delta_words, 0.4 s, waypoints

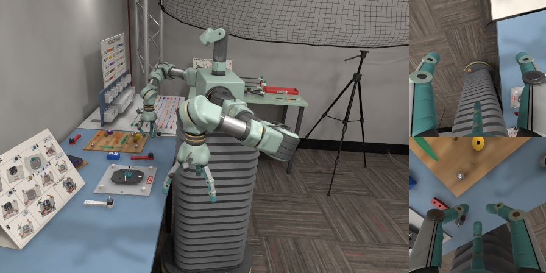R -274 708 1565, 0 100 0, 93 0 37, 38, tips 0 -27 147, 23 13 147, -23 13 147. L -5 506 760, 0 100 0, -95 0 -31, 142, tips 0 82 147, 71 -41 147, -71 -41 147. Base. Camera 810, 3 41 91, 100 -6 0

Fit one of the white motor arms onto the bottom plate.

R right 25 down 9 away 170 ccw 13 close 1t500500500i500500500m500500500 L right 0
